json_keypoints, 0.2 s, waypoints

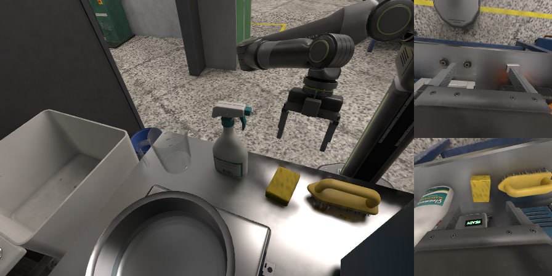R 393 -365 159, 36 -5 -93, 10 100 -1, 94. L 310 321 340, 0 0 -100, 0 100 0, 110. Camera 810 -385 575, -60 -37 -72, -41 90 -12
{"right": {"points": [349.7, -359.4, 271.1, 387.9, -421.9, 160.2, 398.9, -308.0, 158.8]}, "left": {"points": [310.3, 320.8, 460.1, 310.1, 385.7, 340.0, 310.1, 255.7, 340.2]}}

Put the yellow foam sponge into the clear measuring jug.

{"right": {"points": [348.3, -366.7, 228.9, 399.8, -421.4, 122.8, 409.5, -321.9, 123.3]}, "left": {"points": [309.9, 320.6, 460.2, 309.9, 385.4, 340.2, 309.9, 255.4, 340.3]}}
